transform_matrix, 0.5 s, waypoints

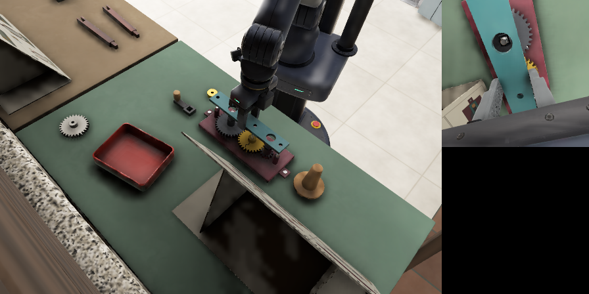R 498 40 96, 0 0 -100, -96 26 0, 39. Base. Camera 1043 220 761, -53 -24 -81, -48 87 6
matrix: -0.263 -0.965 -0.002 0.498 -0.965 0.263 -0.004 0.040 0.005 0.000 -1.000 0.096; gripper: 0.039
base: 0.000 0.000 0.000

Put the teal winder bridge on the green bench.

matrix: -0.263 -0.965 -0.001 0.490 -0.965 0.263 -0.004 0.042 0.004 0.000 -1.000 0.101; gripper: 0.030
